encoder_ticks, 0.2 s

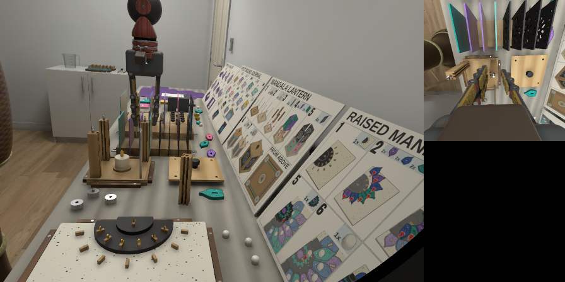R joints -21 25 36 92 0 26 -90, 541 193 144, 1 0 -100, 94 35 1, 34. Torso joints 411. Base. Camera 868 -489 359, -18 92 -34, 97 22 9
1813,2336,2458,3092,2047,2343,1024,34,411,0,0,2048

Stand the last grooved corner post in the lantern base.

1817,2299,2440,3107,2047,2387,1024,34,411,0,0,2048
